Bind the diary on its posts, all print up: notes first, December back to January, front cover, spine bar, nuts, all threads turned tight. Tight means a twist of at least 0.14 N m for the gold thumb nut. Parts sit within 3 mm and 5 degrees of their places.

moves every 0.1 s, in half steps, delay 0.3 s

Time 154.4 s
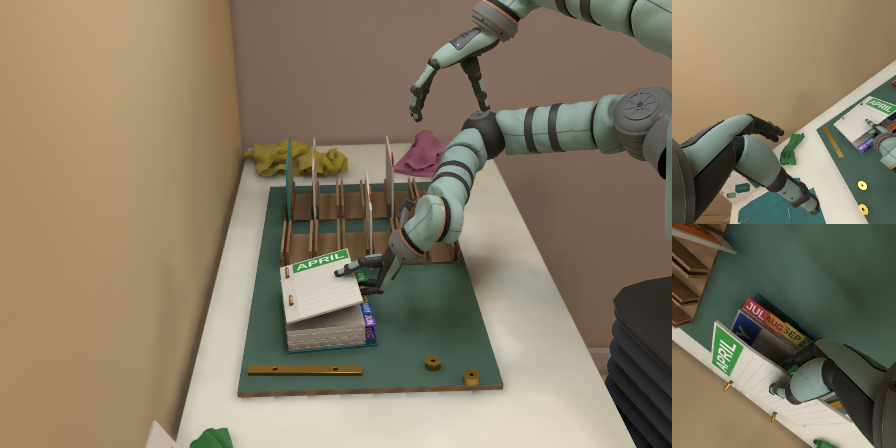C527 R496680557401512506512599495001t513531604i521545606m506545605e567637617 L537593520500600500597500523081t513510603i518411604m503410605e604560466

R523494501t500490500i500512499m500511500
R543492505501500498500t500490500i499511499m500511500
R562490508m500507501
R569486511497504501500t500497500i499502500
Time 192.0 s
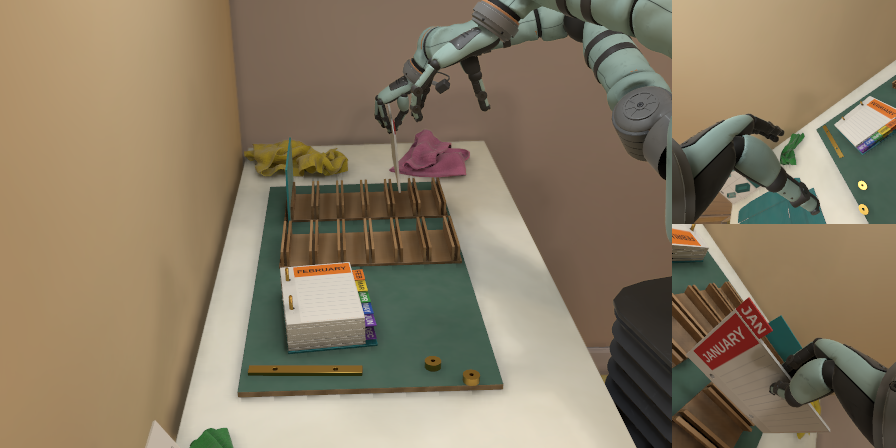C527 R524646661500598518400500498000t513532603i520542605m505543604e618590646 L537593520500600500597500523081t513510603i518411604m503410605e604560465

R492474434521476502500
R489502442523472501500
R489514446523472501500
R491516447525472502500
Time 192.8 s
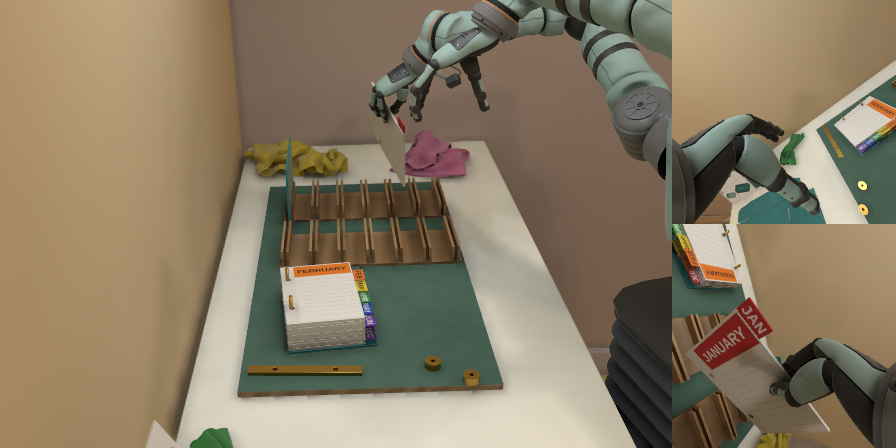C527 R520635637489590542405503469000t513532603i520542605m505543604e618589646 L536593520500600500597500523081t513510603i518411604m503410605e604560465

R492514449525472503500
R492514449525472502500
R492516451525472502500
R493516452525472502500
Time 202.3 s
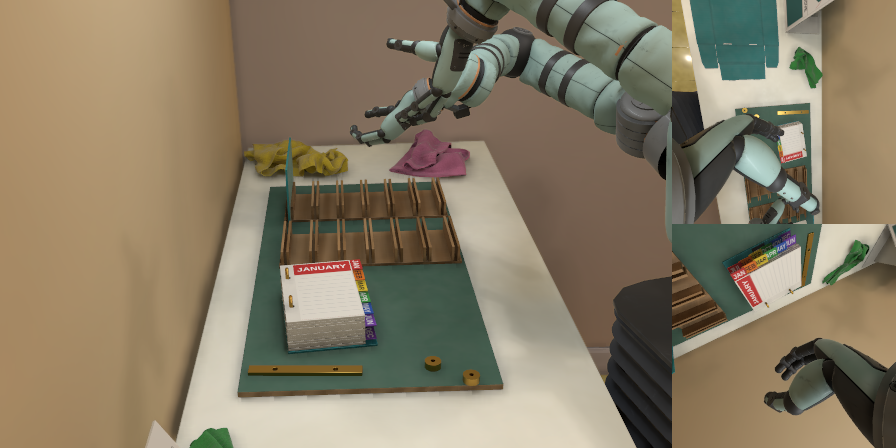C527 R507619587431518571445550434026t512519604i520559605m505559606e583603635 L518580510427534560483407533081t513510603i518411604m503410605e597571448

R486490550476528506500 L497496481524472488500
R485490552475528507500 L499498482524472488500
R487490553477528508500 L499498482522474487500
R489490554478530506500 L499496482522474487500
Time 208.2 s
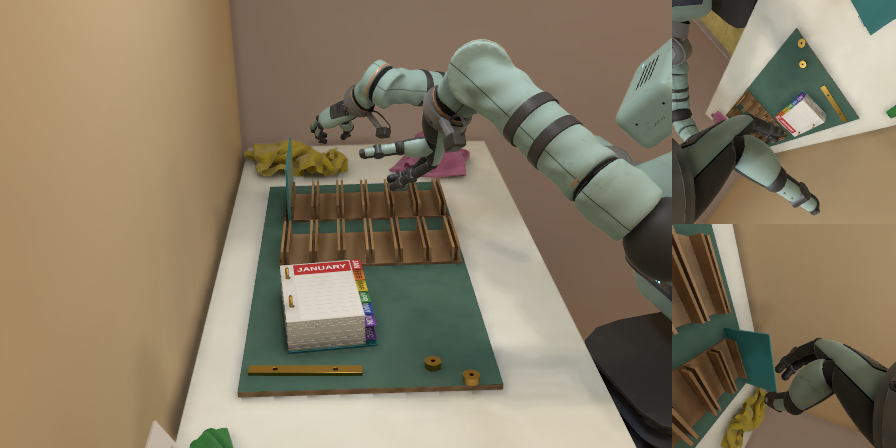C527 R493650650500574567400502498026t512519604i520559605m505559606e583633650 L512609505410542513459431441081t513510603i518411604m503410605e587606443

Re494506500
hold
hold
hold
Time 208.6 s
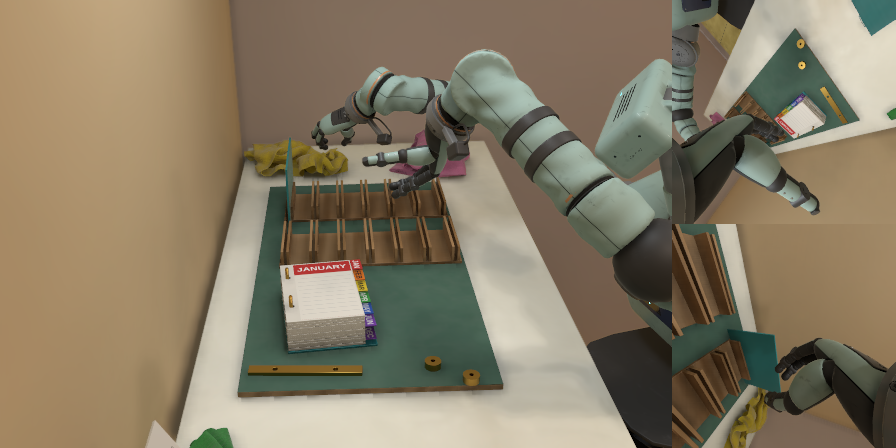C527 R493652650499574567400501498026t512519604i520559605m505559606e583637650 L513611505410541513459430441081t513510603i518411604m503410605e586611443

hold
Li501500500
Lm501500500
Li502500500m502500500
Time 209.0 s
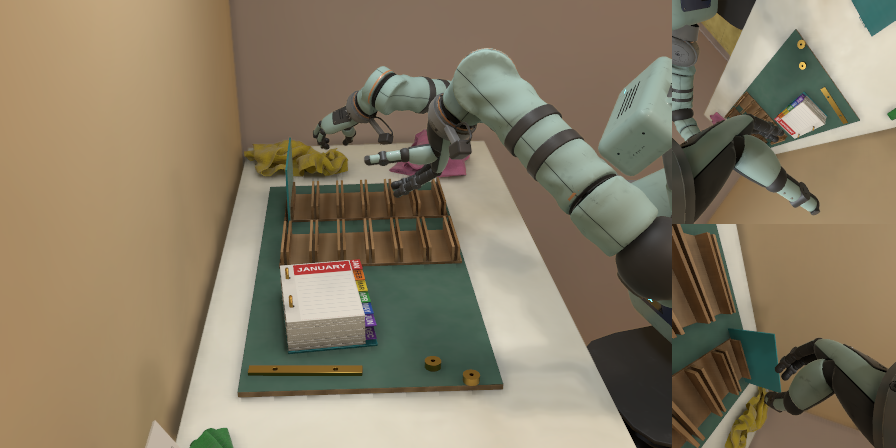C527 R494652650499574567400501498026t512519604i520559605m505559606e583637650 L513611505410541513459430441081t513510603i518411604m503410605e586611443

hold
hold
hold
hold
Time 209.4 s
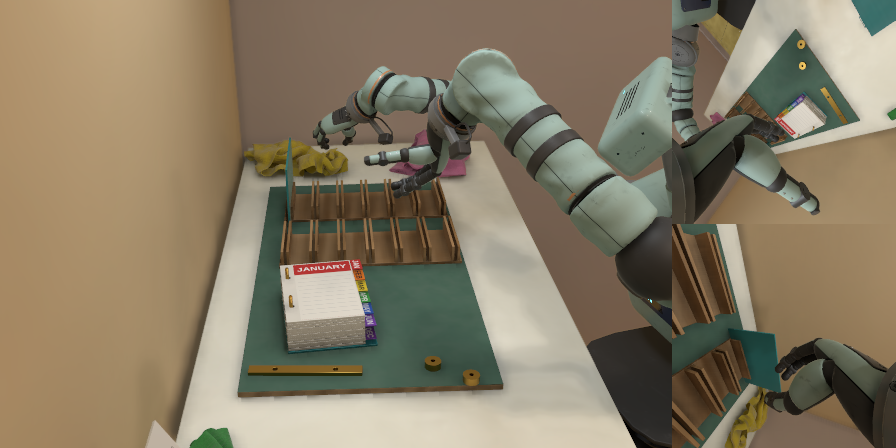C527 R494652650499574567400501498026t512519604i520559605m505559606e583637650 L513611505410541513459430441081t513510603i519411604m504411605e586611443

R502496501 Li500501500
R493498506 L501496496503496499500t500494501i500509501m500506500
R481500514 L498496495508492497500t500489501i500514501m500512500
R468502521501500503500 L492494493513488490500t500488501i500514501m500512500
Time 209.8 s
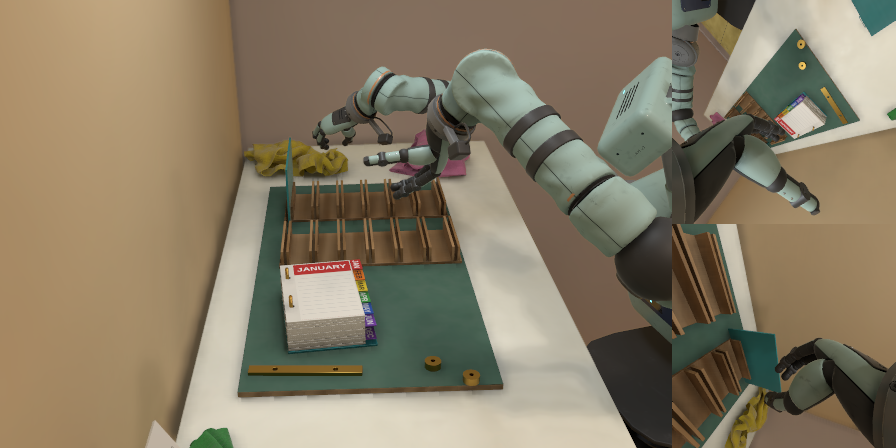C527 R494652650499574567400501498026t512519604i520559605m505559606e583637650 L513611505410541513459430441081t513510603i520411604m505411605e586611443

R458504528 L489492489519482486500t500488500i500512500m500512500
R456504530 L487490488521478485500t500489500i500511500m500512500
R458504530 L486488486521478485500t500488500i500510500m500512500
R460504529 L488486487522478483500t500488500i500510500m500512500
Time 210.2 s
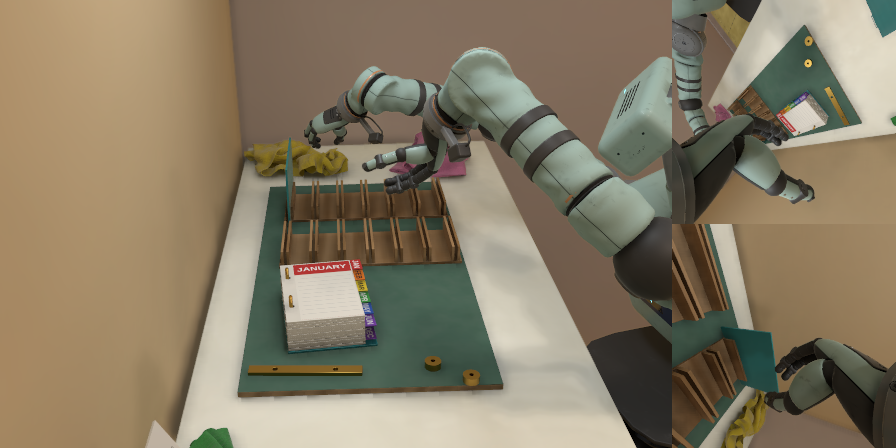C527 R488653654499575567400500498026t512519604i520559605m505559606e579640649 L512611504411545510460437433063t513499605i520426606m505422605e585611443

R462506526 L488488487522476483500t500489500i500506500m500505500
R465508523 L486488486522476483500t500497500i500504500m500505500
R468510521 L486488486522476483500t500497500m500504500
R472512521 L486488488522476483500t500497499i500503499m500503499
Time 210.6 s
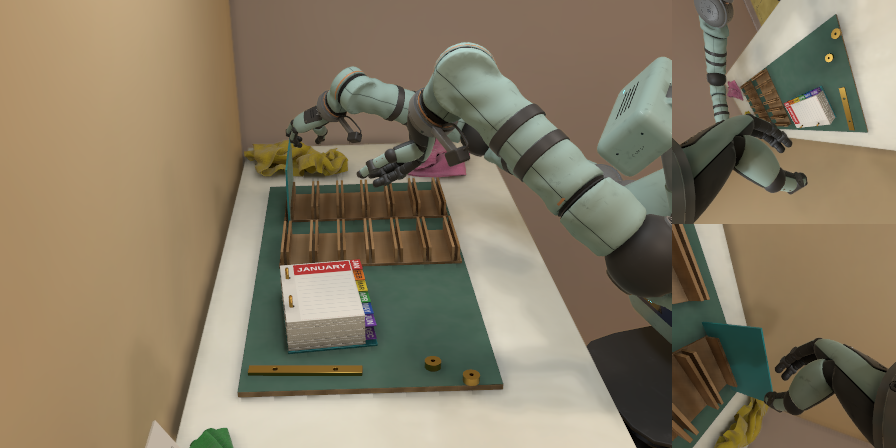C527 R478655661499575567400500498026t512519604i520559605m505559606e570647645 L508609501417555503466454418035t513485605i520439606m505437605e584611445

R475514518 L486488486522478483500t501487497i499507498m500506498
R479512515 L488490487521478485500t500498500i500501500m500501500
R485508511 L488490487521476485500t500502501i500498501
R493502506 L486488486522476483500
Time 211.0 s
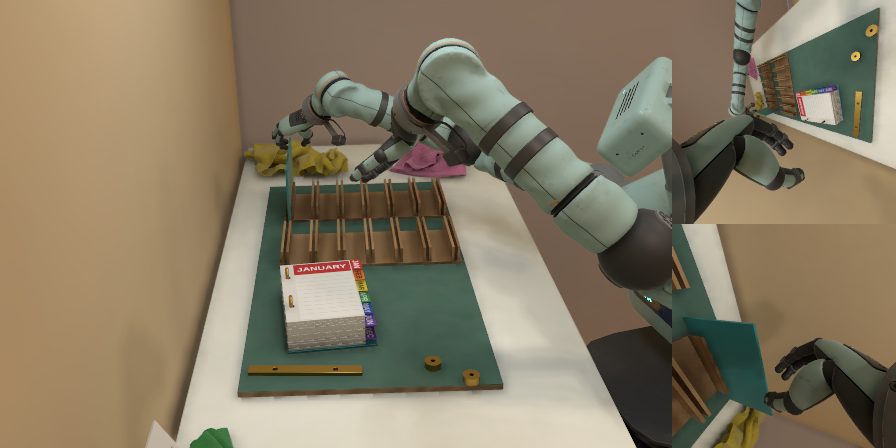C527 R470658666499574567400500498026t512519604i520559605m505559606e563650640 L505607499425566499477473406026t513480604i520443605m505441605e583611449

L486488486522476483500
L488490487521478485500
L492492488518482488500
L494492489513486490500
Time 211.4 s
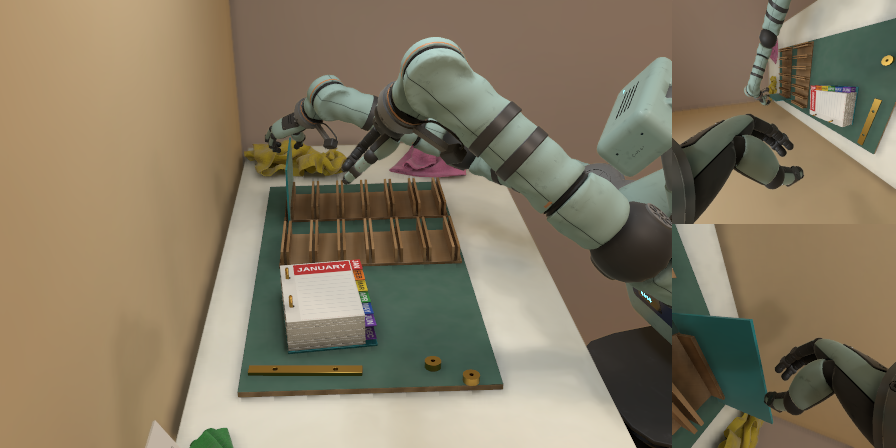C527 R467660669499574567400500498026t512519604i520559605m505559606e560650637 L501606496435576499492491401025t513479605i520442606m505442605e582611453

L499494493509490495500
hold
L505498498502498501500
hold
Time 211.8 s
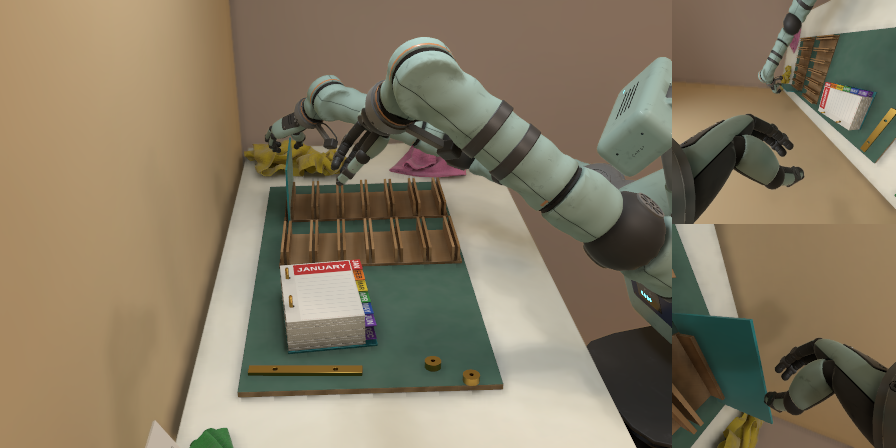C527 R467660669498574567400500498026t512519604i520559605m505559606e560651637 L499604494442582500505504400026t513480605i520442606m505442605e581610458

L505500498500500500500
hold
hold
hold
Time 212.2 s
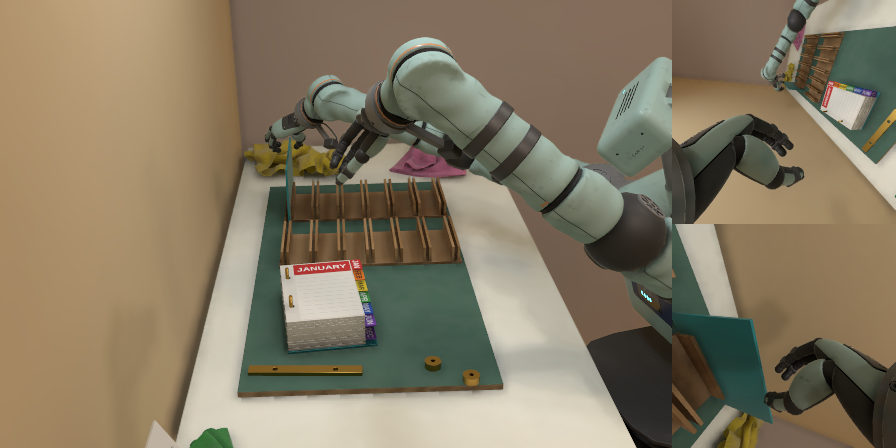C527 R467660669498574567400500498026t512519604i520559605m505559606e560651637 L499604494442582500506505400026t513480605i520442606m505442605e581610458

hold
hold
L507500499
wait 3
R503506497t500505500i500496500m500494499
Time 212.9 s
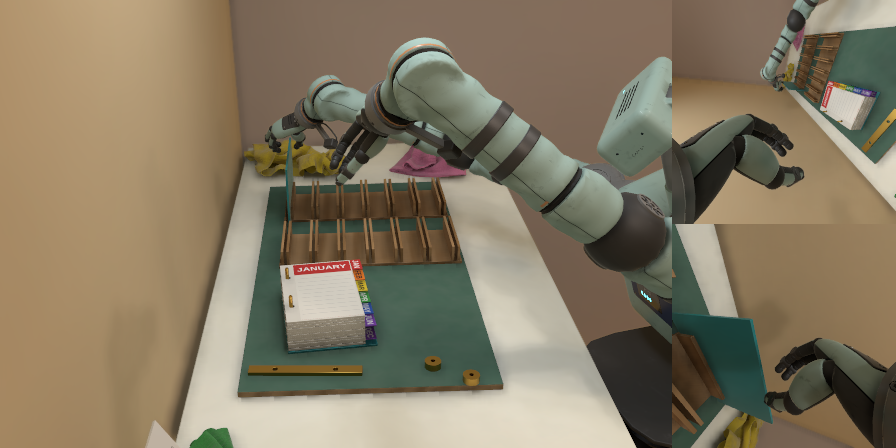C527 R467660669498574567400500498026t512519604i520559605m505559606e560651637 L499604494442582500506505400026t513480605i520442606m505442605e581610457

R503520497
R504532500t500505500i500496500m500495500
R504538500t500504500i500496500m500496500
R503532499t500503500i500496500m500496500
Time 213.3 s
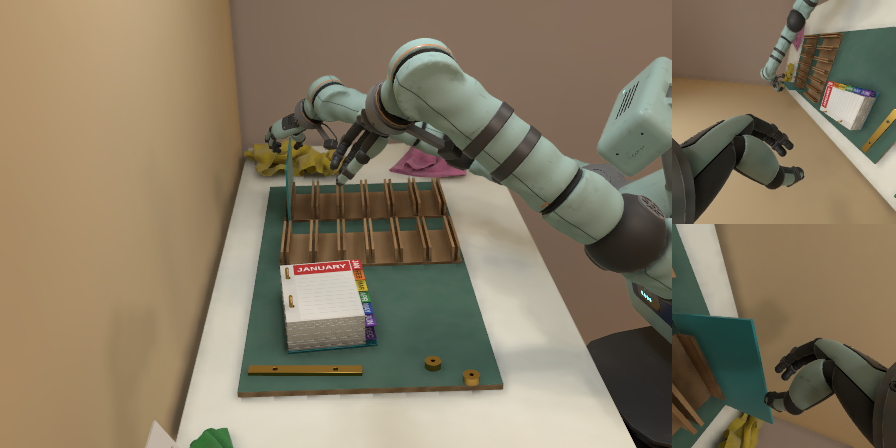C527 R467661669498574567400500498025t512520604i520558605m505557605e560651637 L499604494442582500506505400026t513480605i520442606m505442605e581610457

R503522499t500503500i500496500m500495500
R505510498t500504500i500496500m500495500
Rt500504500i500496500m500495500
Rt500504500i500496500m500495500
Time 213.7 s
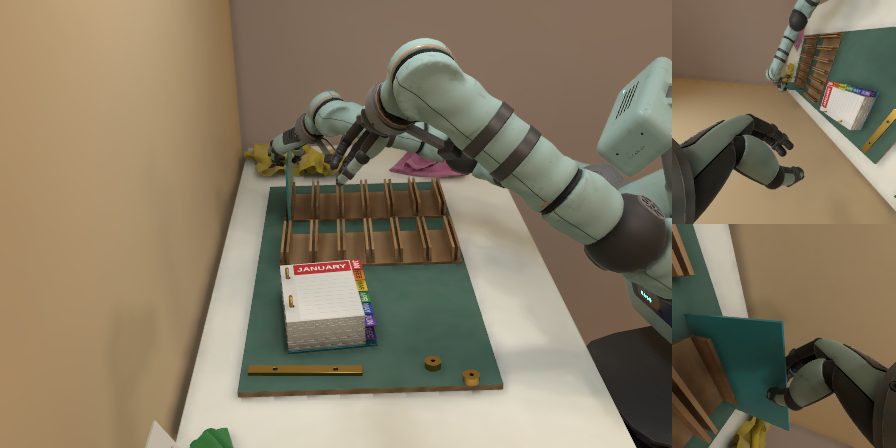C527 R467669669498574567400500498013t512526604i520553605m505551605e562654639 L499604494442582500506505400026t513480605i520442606m505442605e581610457

Rt500504500i500496500m500495500
Rt500501500i500495500m500499500
Rt500499500i500495500m500500499
Rt501508498i499498499m500495498
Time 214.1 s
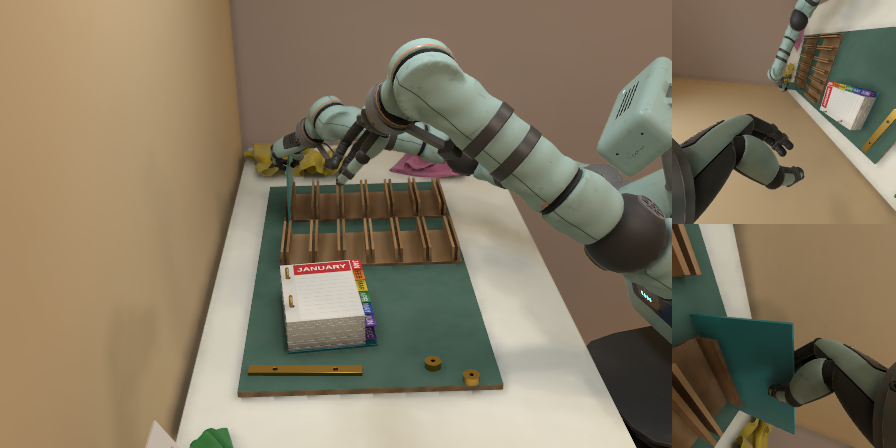C527 R467671669498574567400500498004t513530604i520548605m505545605e562655639 L499604494442582500506505400026t513480605i520442606m505442605e581610457

R503494497t503524490i497492496m499488494
R503480497t505536480i496486492m498483490
R503462497t506537476i496483490m497481487
R505436498m497480487
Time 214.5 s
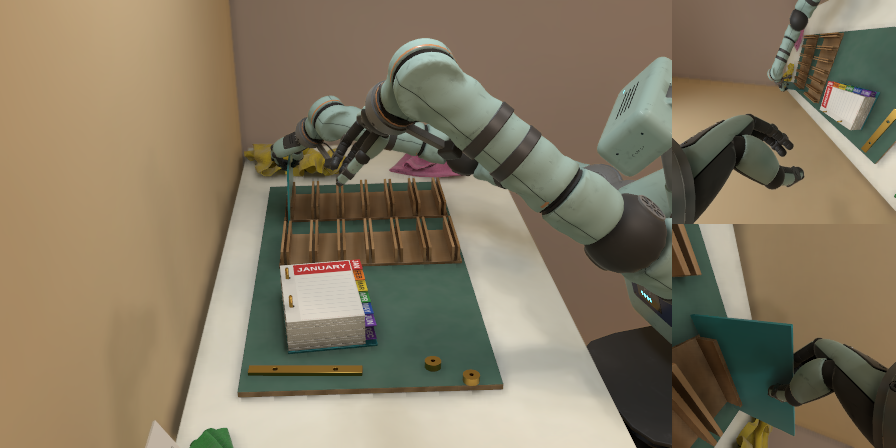C527 R467671669498574567400500498001t512530605i520544606m505544605e562655639 L499604494442582500506505400026t513480605i520442606m505442605e581610457

R507420492t505536477
R512426464502492501500
R518442434503482503500m497480486e511484511
R524462413505476504500
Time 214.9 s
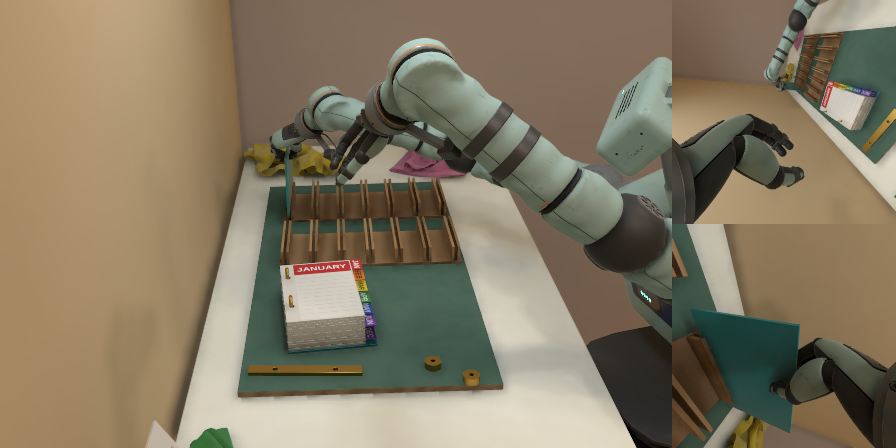C527 R467664669498574567400500498000t513533604i520544604m506544605e561652638 L498604494442582500506505400026t513480605i520442606m505442605e581610457

R528476399505472504500 L506498500
R529482395503470503500
R528484393504468501500
R529484391504468501500
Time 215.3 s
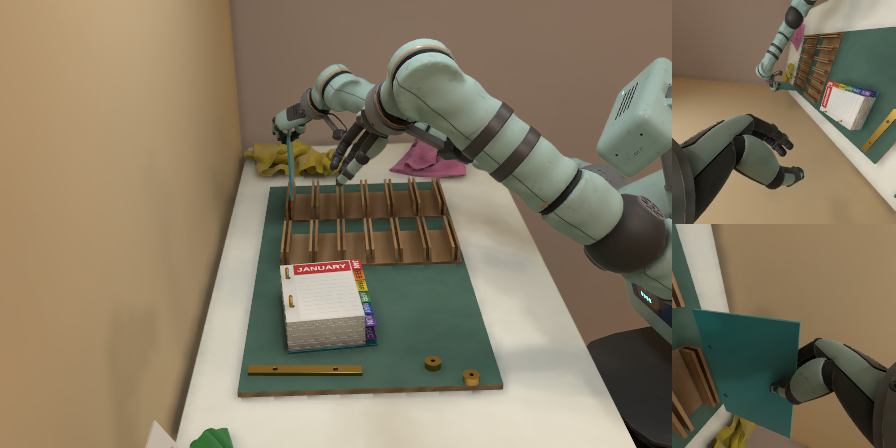C527 R469652656489573568401498486000t513533604i520544604m506543605e564648640 L499604494442582500506505400026t513480605i520442606m505442605e581610457

R529482391503470503500
R528484393503470503500
R528484393504468501500
R528482393504468501500
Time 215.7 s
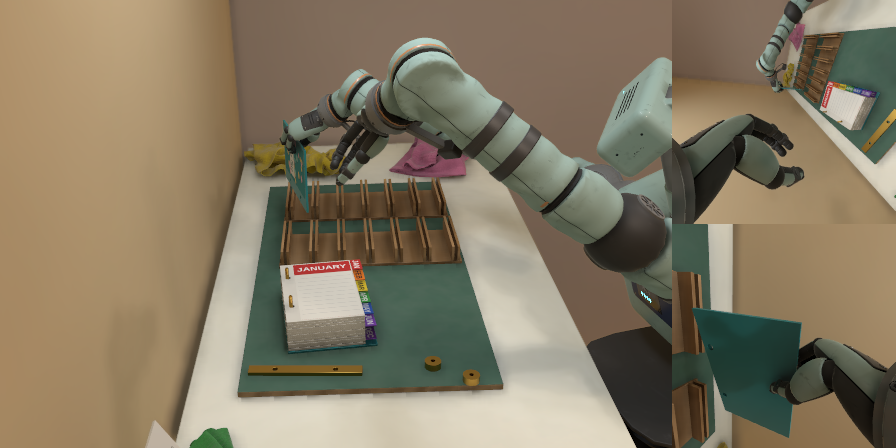C527 R475648633472570566407497464000t513533604i520544604m506543605e568647643 L499604494442582500506505400026t513480605i520442606m505442605e581610458

R526484392503470503500
R526484392503470503500
R528484393504468501500
R528482393503468503500
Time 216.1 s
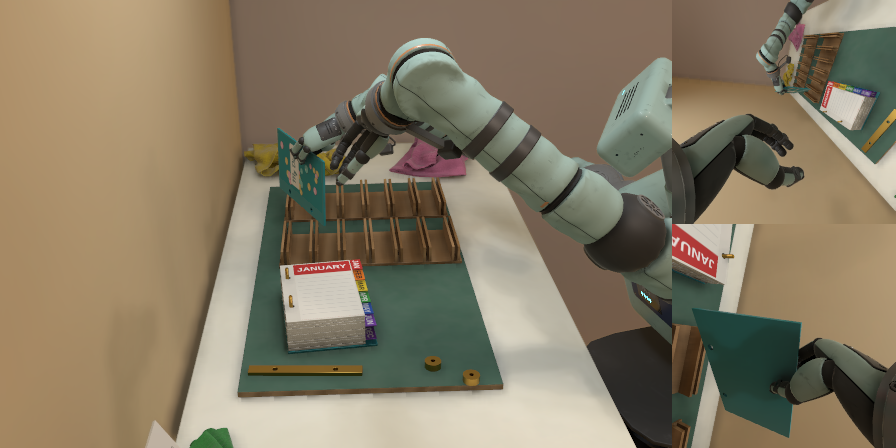C527 R480645610456567560418497443000t513533604i520544604m506543605e566647642 L499604494442582500506505400026t513480605i520442606m505442605e581610458

R528482393503468503500t505535478i496483492m497479486
R526484394503468503500
R526484394505470504500
R527482395505470504500i497482490m497480485
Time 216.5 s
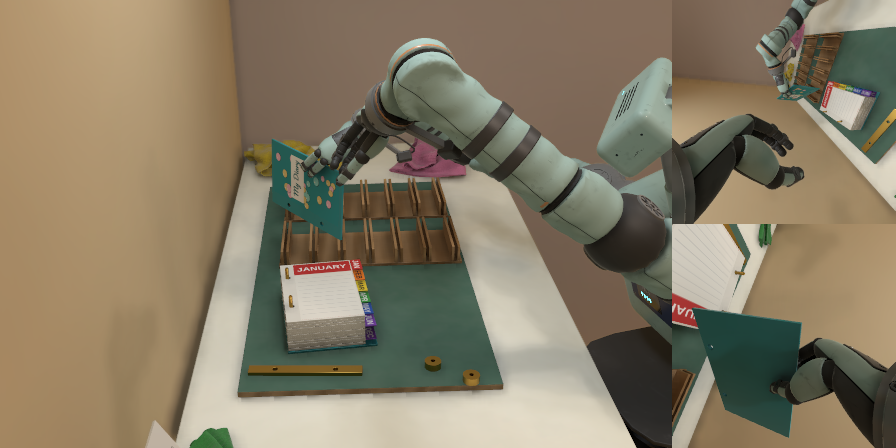C527 R485642587441564550433497426000t513533604i520544604m506543605e560648636 L499604494442582500506505400026t513480605i520442606m505442605e581610458

R527482395504468501500
R527482396504468501500
R527482396505470504500
R527482396505470504500
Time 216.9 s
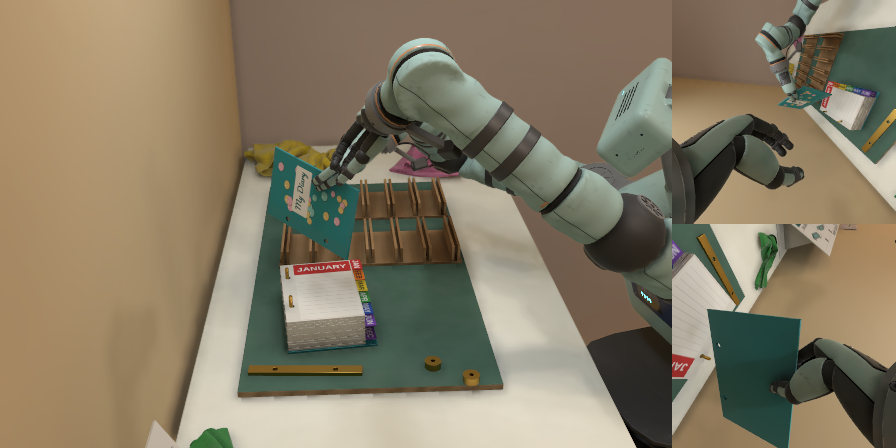C527 R490639563430560537452498413000t514533604i518545605m505542605e552648626 L499604494442582500506505400026t513480605i520442606m505442605e581610458

R524482398503470503500
R525482396503468503500
R526482398505470504500
R526482405505472504500
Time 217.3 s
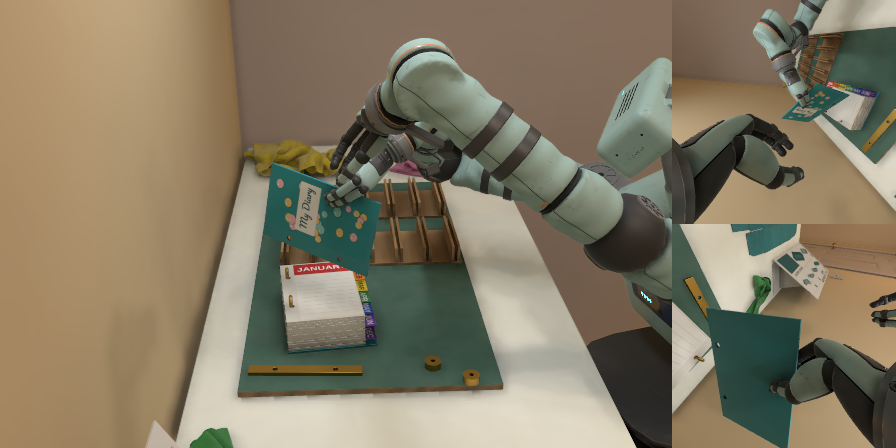C527 R495635537421558520476501403000t514533604i519545605m506542605e543647609 L499604494442582500506505400026t513480605i520442606m505442605e581610458

R522484414503474503500t503535478m497480486
R517488436501480503500
R512492460501486503500
R507494483
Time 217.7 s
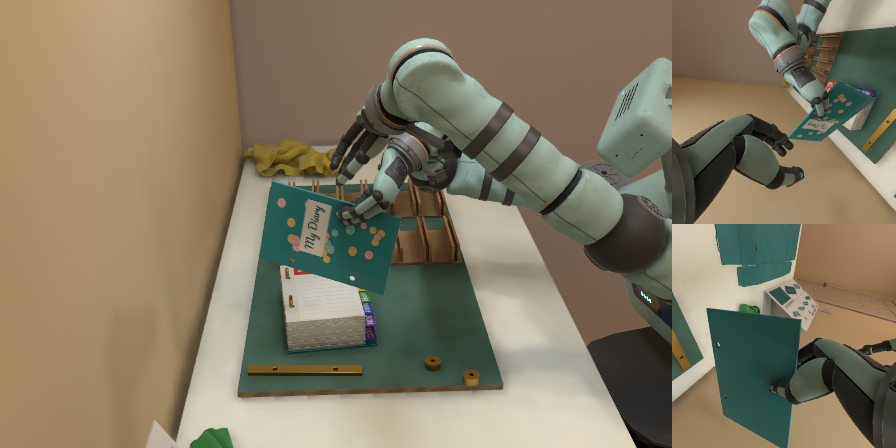C527 R500632518417556506495504400000t514533604i519545605m506542605e540645597 L499604494442582500506505400026t513480605i520442606m505442605e581610458

hold
R504496501
hold
hold
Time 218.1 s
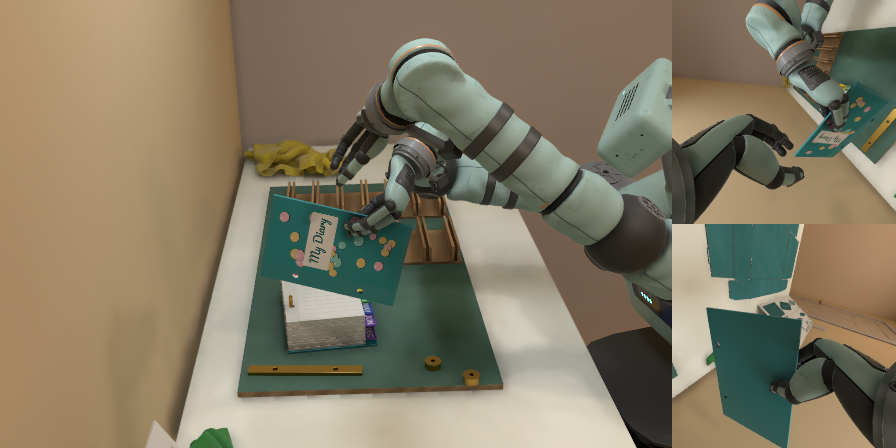C527 R502631507416555498506505400000t514533604i519545605m506542605e539645590 L499604494442582500506505400026t513480605i520442606m505442605e581610458

hold
R501496503t502535479m497480485
hold
hold
R504498501
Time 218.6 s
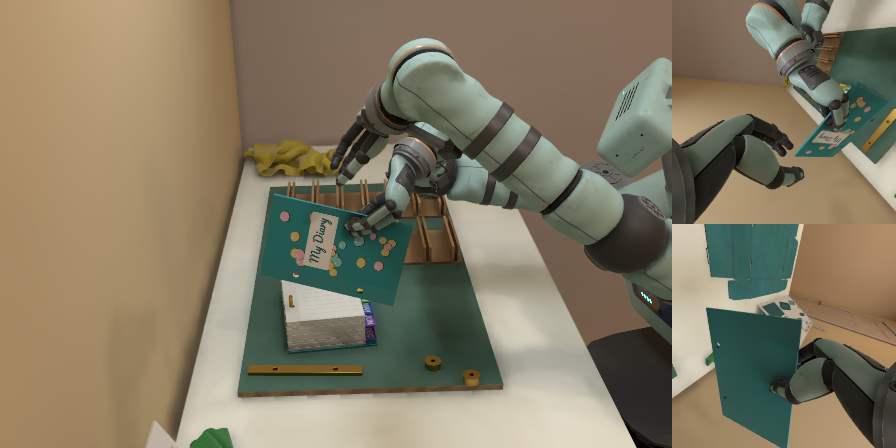C527 R502631507416555498506505400000t514533604i519545605m506542605e539645590 L499604494442582500506505400026t513480605i520442606m505442605e581610458

hold
hold
R513496494501494503500 L513508505
R525496486503488503500i497483491 L524520510
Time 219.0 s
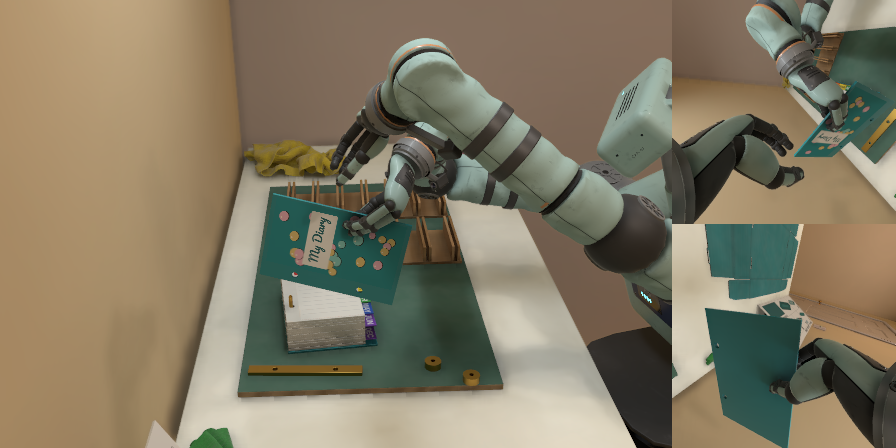C527 R502631508416555498506505400000t513533604i519545605m505542605e539645590 L499604494442582500506505400026t513480605i520442606m505442605e581610458

R538496474507482505500 L532532513
R546496467510478506500 L537538515
R539496473509480504500 L536540517
R528496483506486502500 L531540519
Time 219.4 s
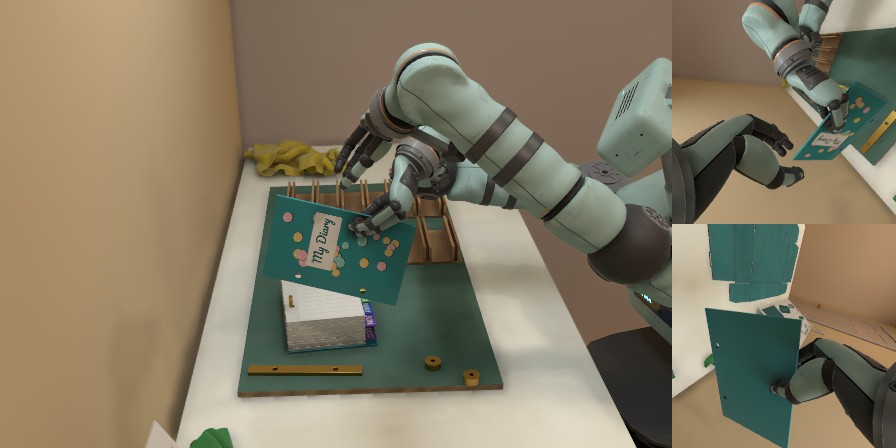C527 R504631506416554495510506401000t513533604i519545605m505542605e539645590 L501607495442582500506504400026t513480605i520442606m505442605e581612452

R516496493502492501500 L514540514
Rt501534479 L494538509
L483536504
L480532501
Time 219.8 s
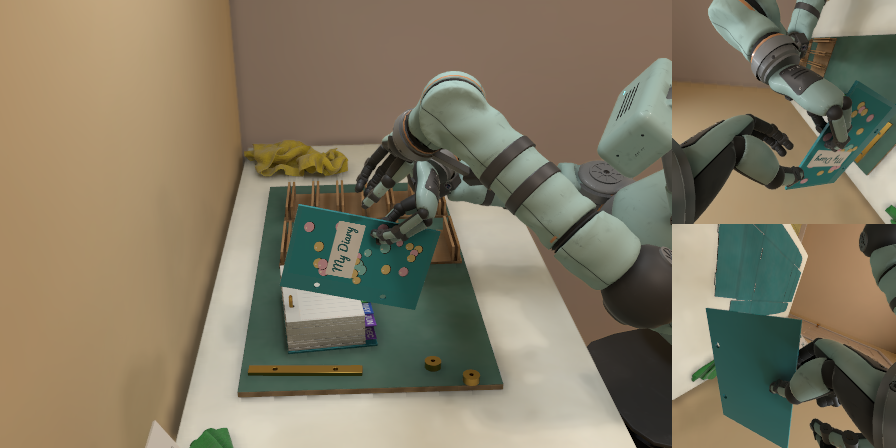C527 R512631500415552486523513404000t513533604i519545605m505542605e539644587 L507616498442581500507505400026t513480605i520442606m505442605e582618440

L485526500
L488520502
L495508502
R504496501 L500500500
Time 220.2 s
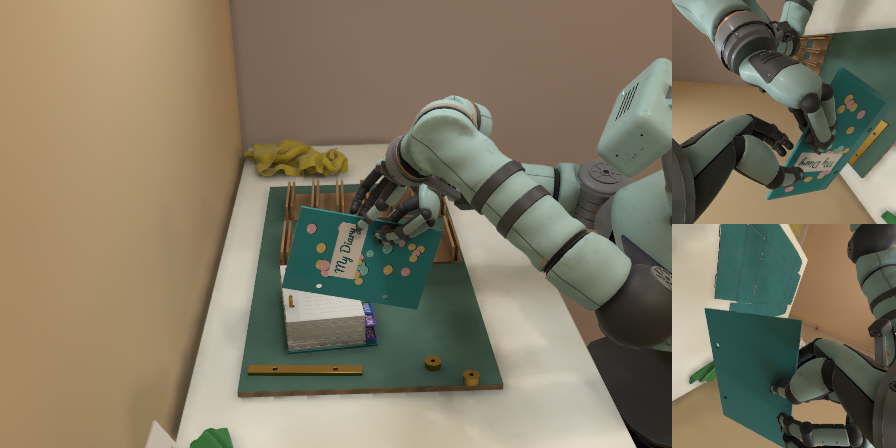C527 R512631500416552485525513404000t513533604i519545605m505542605e539644587 L504624499442582500506505400026t513480605i520442606m505442605e580623439

hold
hold
hold
hold
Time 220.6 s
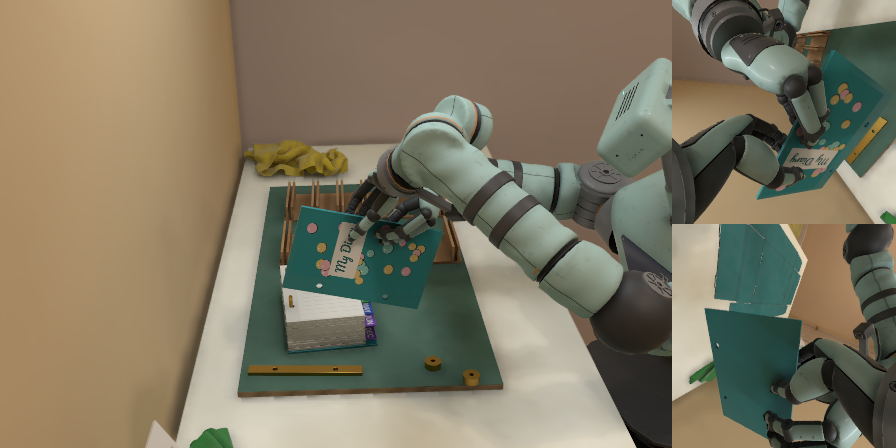C527 R512631500416552485525513404000t513533604i519545605m505542605e539644587 L502627499442582500506505400026t513480605i520442606m505442605e579625439

L501496503
Rt501534479m497479484
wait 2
Lt500494500i500506500m500505500
hold
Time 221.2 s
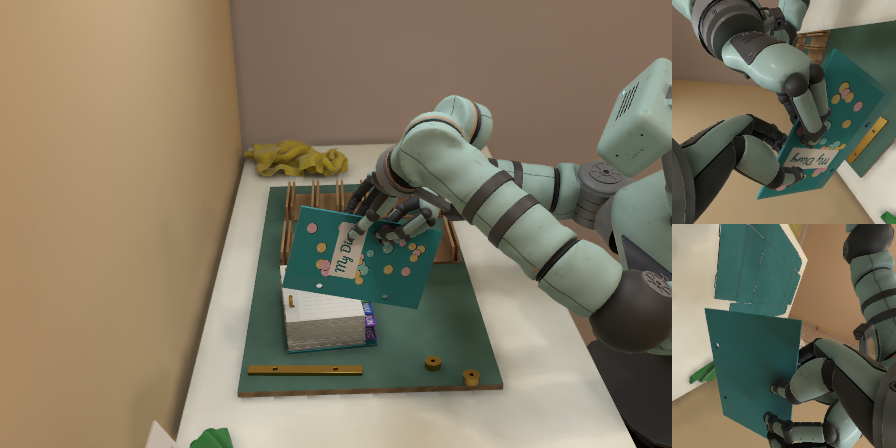C527 R512631500416552485525513404000t513533604i519545605m505542605e539644587 L502627500442582500506505400026t513480605i520442606m505442605e579625439

Lt500494500i500507500m500505500
Lt500495500i500507500m500505500
Lt500495500i500507500m500505500
Lt500495500i500507499m500505500
Lt500495500i500507499m500505500
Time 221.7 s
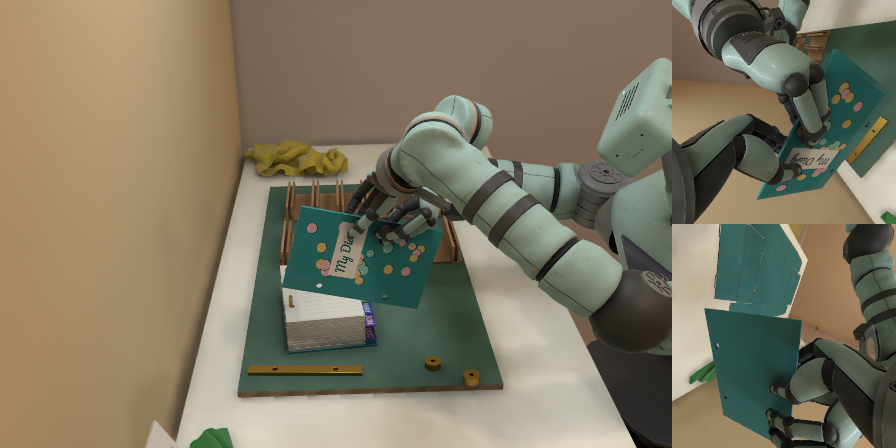C527 R512631500416552485525513404000t513533604i519545605m505542605e539644587 L502627500442582500506505400014t513474605i520449606m505447605e579625439

Lt500494500m500505500
Lt500499500i500501500m500505500
Lt500491497i499505498m500503498
Lt502476489i496513494m499509494
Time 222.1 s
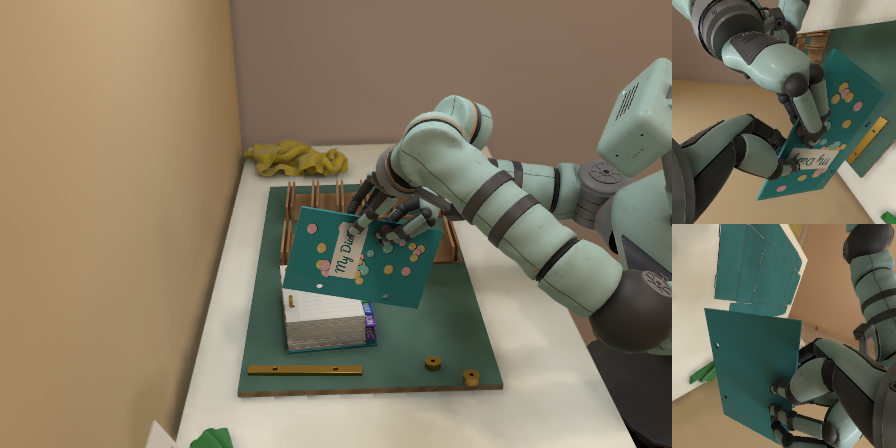C527 R512631500416552485525513404000t513533604i519545605m505542605e539644587 L502627500442582500506505400003t513469605i520455606m505453605e579625439

Lt505464478i494519490m498514490
Lt506462475i494521488m498516489
Li494522489m498516490
hold
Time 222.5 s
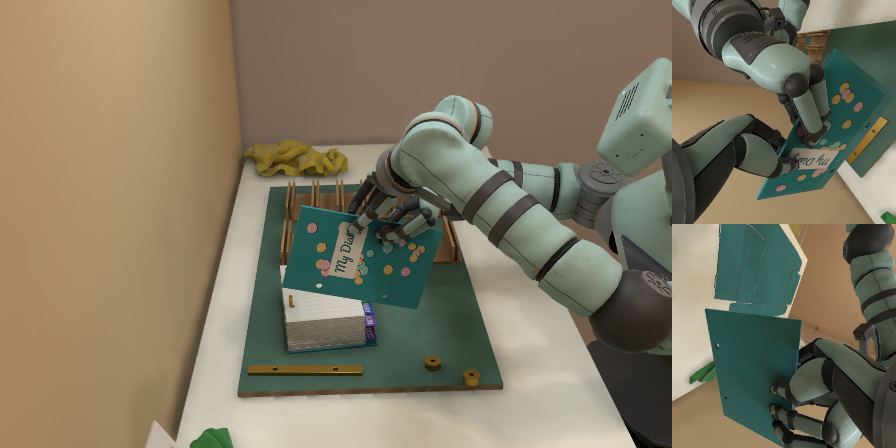C527 R512631500416552485525513404000t513533604i519545605m505542605e539644587 L502627500442582500506505400000t513467605i520456606m505456604e579625439

hold
Rt500534480i497484492 Li493522488
B500500495
B500500481
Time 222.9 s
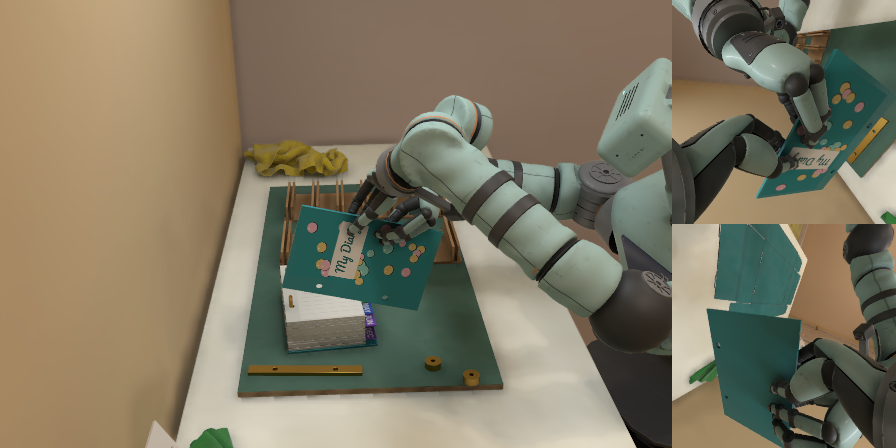C527 R512631500416552485525513404000t513533604i519545605m505542605e539644587 L502627500442582500506505400000t513466604i521456606m506456604e579625439

Ri496486493 B500500467
L502498505498500499500 B500500463
Rt500535479i495488495m497479484 B500500471
Ri494493497 L504496501
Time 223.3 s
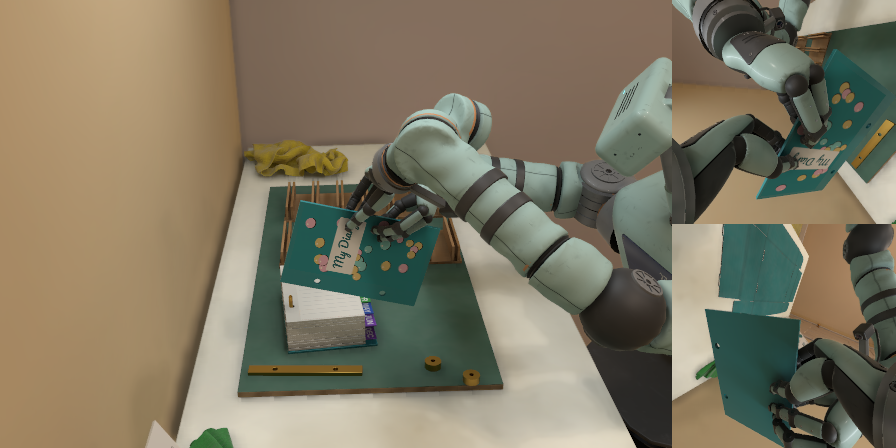C527 R511631505415552489521513403000t513533604i521545605m505542605e540644590 L501627505442582503502505400000t513466604i521456606m506456604e577625441

Ri495490495
Ri496485492
hold
Ri495487494
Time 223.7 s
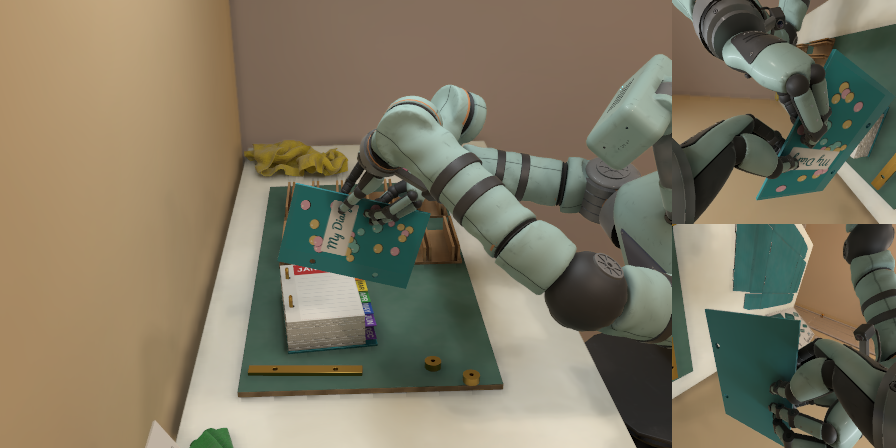C527 R509631517415552494514512402000t512533604i520545605m505542605e545644600 L499627517443582506496504400000t513467604i520456606m506456604e569624449

Ri495489495
Ri496485493
Rt501534479i498481490
Ri497483491
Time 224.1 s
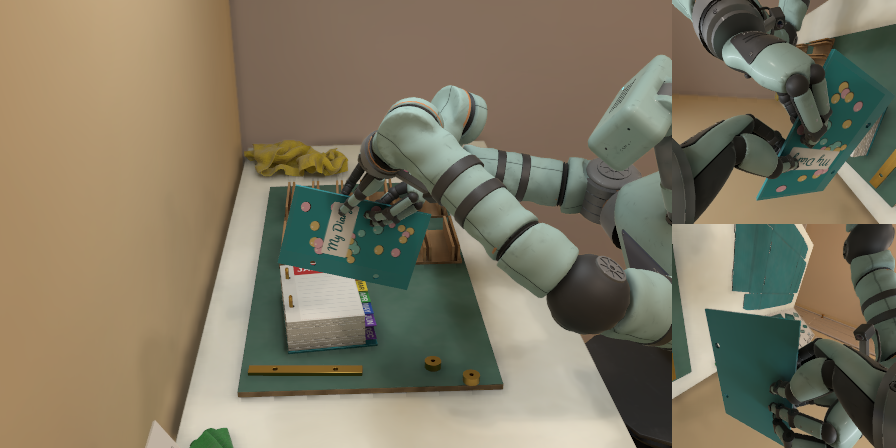C527 R509631516415552494514513402000t512533604i518545605m505542605e545644599 L499627516443582506496505400000t513467604i520457606m506456604e569625449

Ri497485492
Rt499524488i498490495m498485490
Rt500506498i500497499m500496498
Rt500499500i501500500m500501500
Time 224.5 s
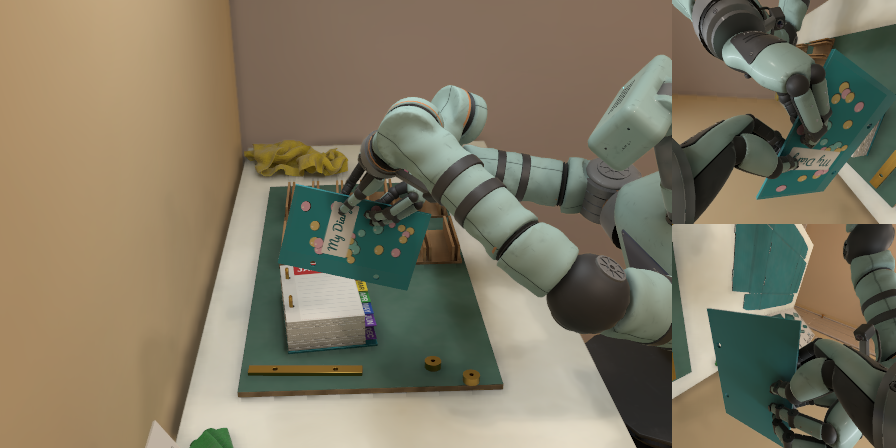C527 R509631516415552494514513402000t512533604i520545605m505542605e545644599 L499627516443582506496504400000t513467604i520456606m506456604e569624449

Rt499499500i500501500m500501500
Rt499499500i500502500m500502500
Rt499498500i500502500
Rt499494500i500507500m500509500
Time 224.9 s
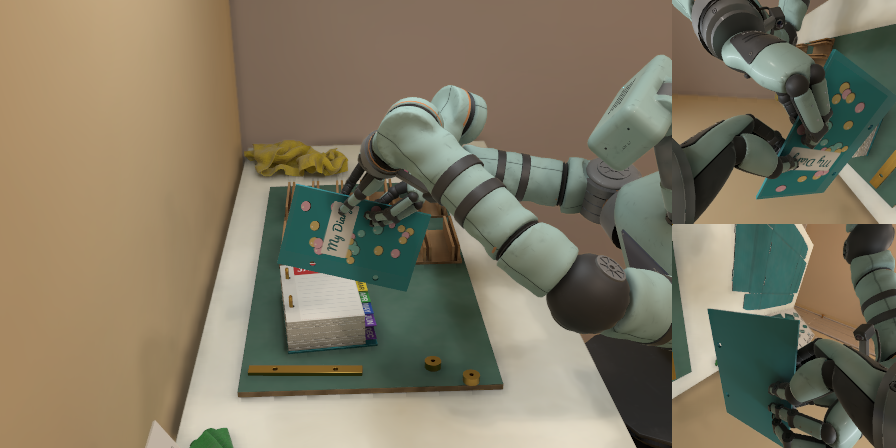C527 R509631516415552494514513402001t513531605i520546605m506544605e545644599 L499627516443582506496504400000t513466604i521456606m506456604e569625449

Rt500489500i500512500m499514500
Rt500491500i500509500
Rm500507500
Rt500498500
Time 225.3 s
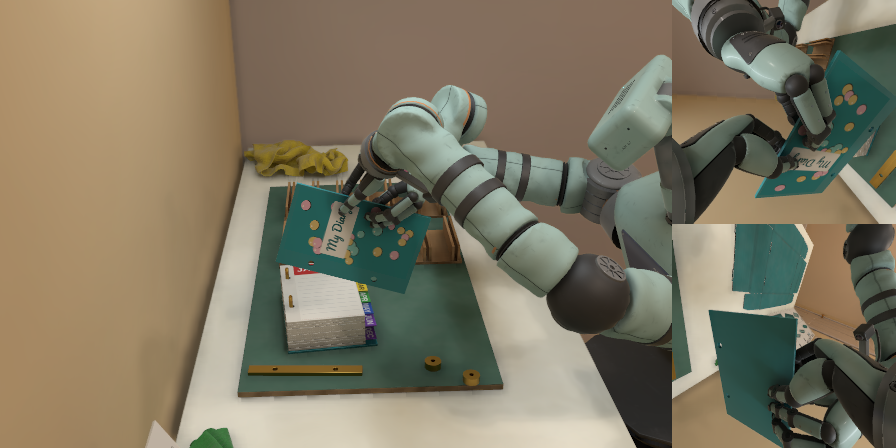C527 R509631516415552494514513402010t512527605i520551605m506549605e545644599 L499627516443582506496504400000t513466604i521456606m506456604e569625449

hold
hold
hold
hold
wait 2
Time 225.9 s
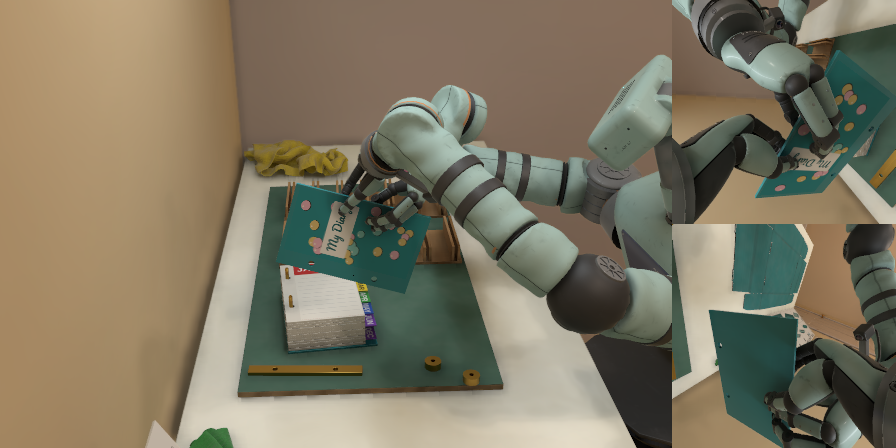C527 R509631516415552494514513402026t512519605i520558605m506559605e545644599 L499627516443582506496504400000t513466604i521457606m506456604e569625449

hold
R506496500
R518488499
R532478500
R551468503498500499500
R558462517495502496500
R537474554490508487500
R512486587484510481500 L503498503
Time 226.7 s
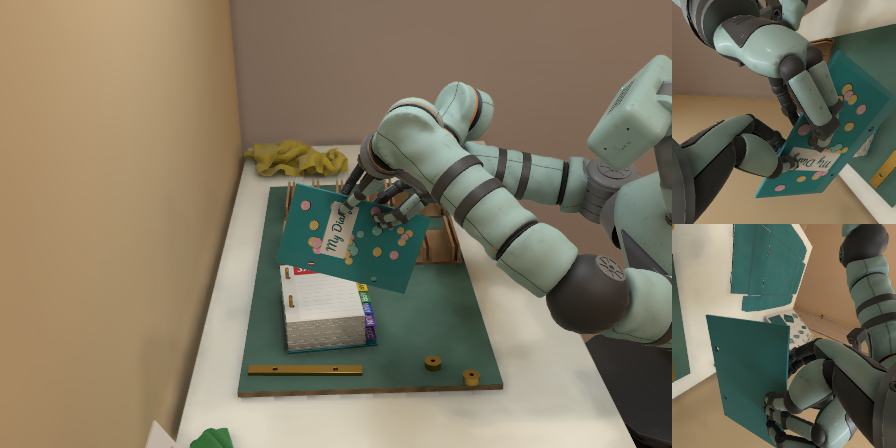C527 R512629516415552494514513402026t512519605i520558605m506559605e546642600 L499627516443582506496504400000t513466604i521457606m506456604e569625449

R497496602482512480500 L501502509495502502500
R490498606481512477500 L503508514491506507500
R485500606481512477500e532530580 L504514521485512511500
R480502602479514477500e534536572 L505522526479514515500
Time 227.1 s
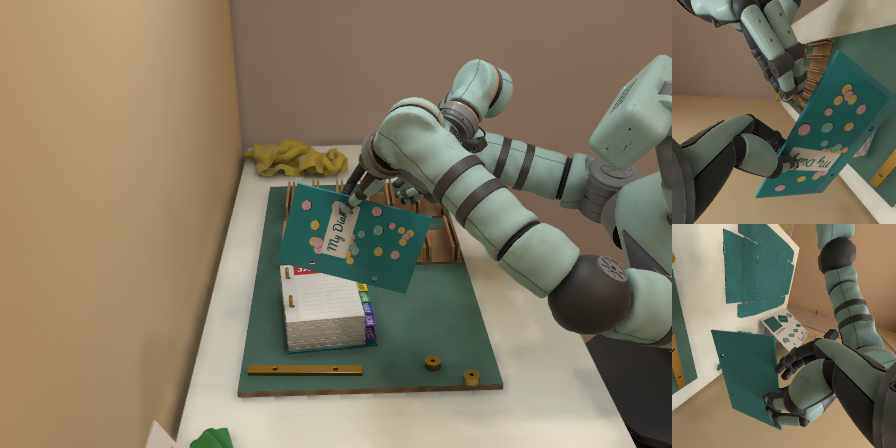C527 R520624526419558494511504401026t512519605i520558605m506559605e549638610 L499627516443582506496505400000t513466604i521457606m506456604e569625449

R471504598479514477500 L505524530476516516500
R462506595479514477500 L506526533474518517500t506463476i493522487m498515491
R455508590480516475500 L506528533474518517500
R449510585480516475500 L504528532475518518500
